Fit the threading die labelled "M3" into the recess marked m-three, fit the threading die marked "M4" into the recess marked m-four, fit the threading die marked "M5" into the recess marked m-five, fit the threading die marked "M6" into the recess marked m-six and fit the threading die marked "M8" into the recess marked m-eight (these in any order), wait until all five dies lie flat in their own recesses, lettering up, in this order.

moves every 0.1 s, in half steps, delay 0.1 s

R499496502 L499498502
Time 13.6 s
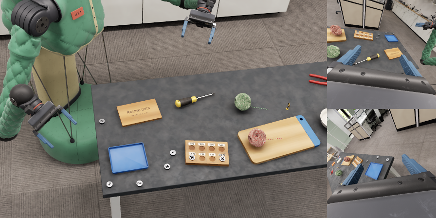C552 R428854491576538446435534432110e339942559 L554843616477534409403493522110e551901764

hold
R506498501
R518496501500498500500
R529494502501496498500
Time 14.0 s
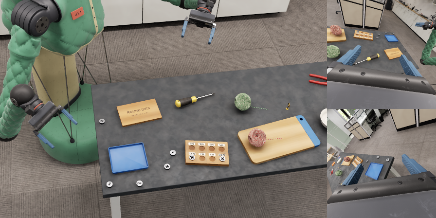C552 R429854491575538446435534432110e339942559 L554843616477534409403493522110e551901764

R542494500501494498500
R556494501501492498500
R568492504500492500500e524482461
R579492506502492501500e527478456
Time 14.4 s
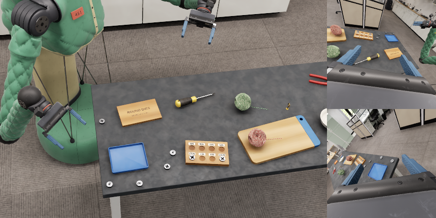C552 R439853490578538450438535430110e343940555 L554843616477534409403493522110e551901764

R588492509502490501500e532474451
R594492511502488501500e537472450
R601494515502488501500e539470447
R609496517501488503500e542466443
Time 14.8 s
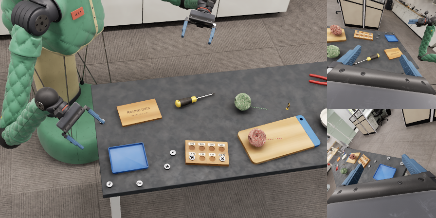C552 R458852491581539456443535426110e349935545 L554843616477534409403493522110e551901764

R611500521500488504500e542462443
R612504524499490506500e542456443
R610510527499490506500e540454445
R607514528498490508500e540452445
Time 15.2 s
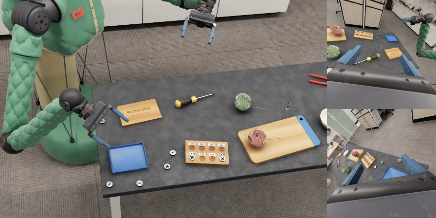C552 R482853495582543462447533422110e356927533 L554843616477534409403493522110e551901764

R604520528497490510500e539448444
R598526527495492511500e535444446
R590534525495494511500e533444450
R583538522495496511500e529442452
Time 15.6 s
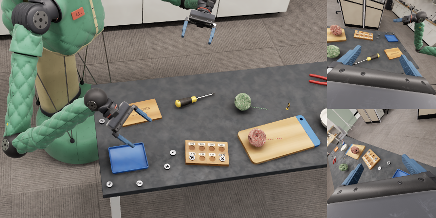C552 R503859500581548466449527418110e363917522 L554843616477534409403493522110e551901764

R574544517494496513500e527442456
R564548511494498513500e523442458
R553550504493500512500e518444462
R542552500493500512500e516448465
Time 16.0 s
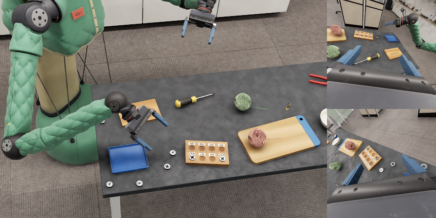C552 R518869502577554465448520417110e368904512 L554843616477534409403493522110e551901764

R535552496493500512500e514448469
R527552491493502512500e512454472
R520550486493502512500e510456476
R512548484494502510500e505462480
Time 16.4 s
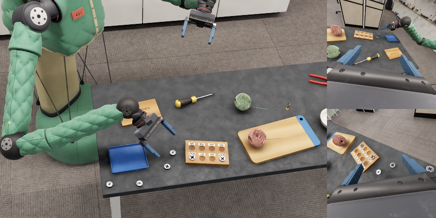C552 R525880500571558461446510416110e369893506 L554843616477534409403493522110e551901764

R507540481495502509500e508466484
R503536483495502509500e508472486
R500530484494502506500e511476490
R498524487495502504500e507482492
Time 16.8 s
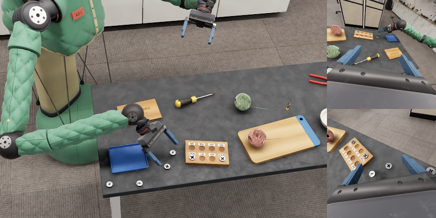C552 R527889496567561457444503417110e369885502 L554843616477534409403493522110e551901764

R497516489498502503500e508488495
R497510493498502503500e509494496
R499502497
R499498502
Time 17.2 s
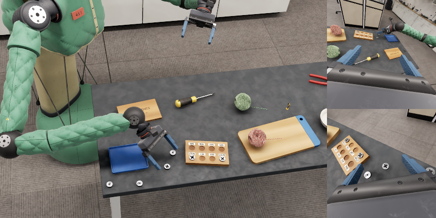C552 R527893494565562455443500418110e368882500 L554843616477534409403493522110e551901764

hold
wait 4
R499494502
R498494503
R498494503
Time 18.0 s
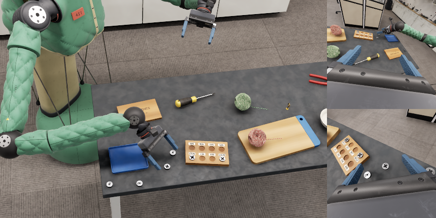C552 R527893494565562455443500418110e369882500 L554843616477534409403493522110e551901764

hold
hold
R499496502500500500460
R499498502500500500460
R499498502500500500460
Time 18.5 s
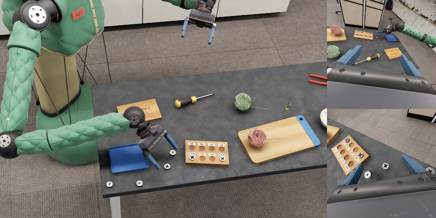C552 R527893494565562455443500418104e369882500 L554843616477534409403493522110e551901764

R499498502500500500460
R499496502500500500467
hold
hold
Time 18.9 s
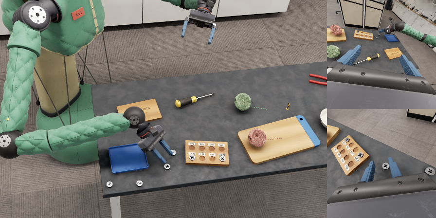C552 R527893494565562455443500418039e369882500 L554843616477534409403493522110e551901764

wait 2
R498500499
R499502497
R500506496
R502510497
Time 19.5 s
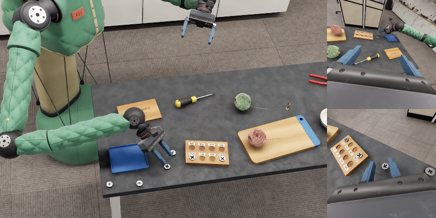C552 R527893494564562455443500418037e368882500 L554843616477534409403493522110e551901764

R502514497
R501516494
R501520494
R500522496
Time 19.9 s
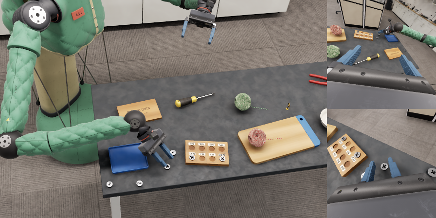C552 R527897493565562455443500418037e368883501 L554843616477534409403493522110e551901764

R500522500
R500520500
R499516502
R499508502
